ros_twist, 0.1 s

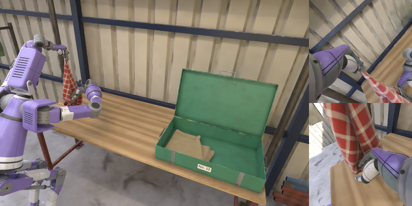R 506 13 167, -63 39 -67, 63 76 -16, 31, tips 15 24 124, 21 70 125, 4 70 125, -12 71 122. L 566 70 483, 34 -3 -94, -88 34 -33, 0, tips 14 -57 119, 22 -47 124, 4 -49 125, -13 -47 122. Base. Camera -543 -1179 947, 81 34 -48, 41 -91 4

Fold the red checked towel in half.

right_twist: {linear: {x: 0.000, y: 0.000, z: 0.000}, angular: {x: 0.00, y: 0.00, z: 0.00}}
right_gripper: {position: 0.031}
right_thumb: {thumb_x: 0.000, thumb_y: 0.000, thumb_z: 0.000}
right_index: {index_x: 0.000, index_y: 0.000, index_z: 0.000}
right_middle: {middle_x: 0.000, middle_y: 0.000, middle_z: 0.000}
right_ring: {ring_x: 0.000, ring_y: 0.000, ring_z: 0.000}
left_twist: {linear: {x: 0.000, y: 0.000, z: 0.000}, angular: {x: 0.00, y: 0.00, z: 0.00}}
left_gripper: {position: 0.000}
left_thumb: {thumb_x: 0.000, thumb_y: 0.000, thumb_z: 0.000}
left_index: {index_x: 0.000, index_y: 0.000, index_z: 0.000}
left_middle: {middle_x: 0.000, middle_y: 0.000, middle_z: 0.000}
left_ring: {ring_x: 0.000, ring_y: 0.000, ring_z: 0.000}
cmd_vel: {linear: {x: -0.001, y: -0.030}, angular: {z: 0.00}}
